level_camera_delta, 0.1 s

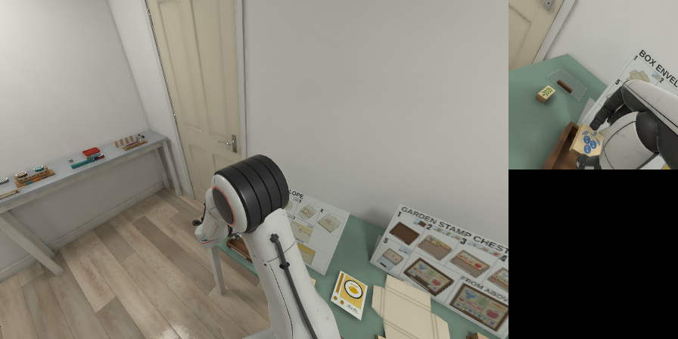R -63 760 574, 14 97 20, 50 -25 83, 29, tips 21 31 176, 21 100 178, 9 63 90, -14 60 80, -31 59 73. Base. Camera 844, 0 57 82, 100 0 0

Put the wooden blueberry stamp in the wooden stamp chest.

R498502501502503500485t501510498i501490498m500500500r500500500l501500501 B500500500
